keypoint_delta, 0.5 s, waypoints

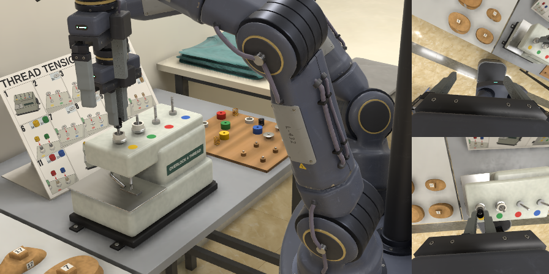R -196 559 1266, 0 100 0, 60 0 80, 16. L -166 378 982, 0 100 0, 28 0 96, 110. Base. Camera 808, -1 43 90, 100 3 0

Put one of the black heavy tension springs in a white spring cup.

R500513500504500506495500495 L500500500500500500500500500
